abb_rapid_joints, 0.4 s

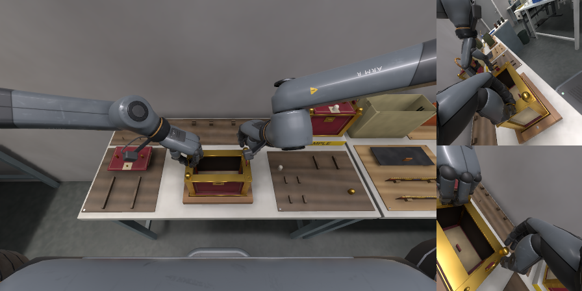R joints 110 70 -117 130 -126 42 -101, 438 -93 939, 0 -1 -100, 93 37 0, 24, tips 17 27 123, 25 67 124, 6 67 125, -13 40 67. L joints 90 79 -114 120 -49 29 112, 393 87 927, 1 0 -100, 0 100 0, 0, tips 17 -37 123, 24 -52 124, 6 -53 124, -14 -43 56. Torso joints 662. Base. Head 0 55. Camera 120 0 1406, 57 0 -82, 0 -100 0
T_ROB_R: MoveAbsJ [110.2,70.0,-116.8,130.1,-126.0,41.9,-100.6], vmax, fine, tool0;
T_ROB_R: g_MoveTo 24.2;
T_ROB_R: Set_thumb [16.7,26.6,123.4];
T_ROB_R: Set_index [25.3,67.0,124.3];
T_ROB_R: Set_middle [5.6,67.5,124.9];
T_ROB_R: Set_ring [-13.1,40.4,66.7];
T_ROB_L: MoveAbsJ [90.0,78.7,-114.0,119.8,-49.0,29.5,112.2], vmax, fine, tool0;
T_ROB_L: g_MoveTo 0.0;
T_ROB_L: Set_thumb [16.8,-37.4,122.6];
T_ROB_L: Set_index [24.0,-52.5,123.7];
T_ROB_L: Set_middle [5.6,-53.3,124.2];
T_ROB_L: Set_ring [-13.6,-43.2,56.0];
Set_torso [661.5];
Set_base [0.0,0.0,0.0];
Set_head [-0.1,55.0];

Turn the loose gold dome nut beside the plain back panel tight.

T_ROB_R: MoveAbsJ [115.4,70.5,-131.5,122.0,-102.1,14.7,-148.3], vmax, fine, tool0;
T_ROB_R: g_MoveTo 24.5;
T_ROB_R: Set_thumb [16.8,26.4,123.4];
T_ROB_R: Set_index [25.3,67.1,124.2];
T_ROB_R: Set_middle [5.6,68.2,125.0];
T_ROB_R: Set_ring [-13.2,40.5,66.3];
T_ROB_L: MoveAbsJ [89.6,78.2,-114.2,119.4,-49.1,29.1,112.2], vmax, fine, tool0;
T_ROB_L: Set_thumb [25.2,-75.5,101.5];
T_ROB_L: Set_index [22.0,-30.7,111.8];
T_ROB_L: Set_middle [5.6,-34.7,113.9];
T_ROB_L: Set_ring [-13.5,-43.2,56.0];
Set_head [0.1,55.0];
